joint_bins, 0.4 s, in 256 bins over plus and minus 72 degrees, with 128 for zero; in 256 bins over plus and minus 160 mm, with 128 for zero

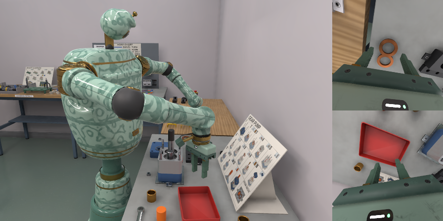R joints 88 25 -107 86 -118 84 -19, 481 -122 154, 0 0 -100, -84 54 0, 42. L joints 46 85 -86 97 93 -58 54, 287 520 48, 0 1 -100, 37 -93 -1, 75. Torso joints 467. Base. Camera 657 -895 621, -36 89 -28, 93 37 0

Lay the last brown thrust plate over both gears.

128 128 128 128 128 128 128 98 124 121 127 120 126 135 126 175 128 128 128 128
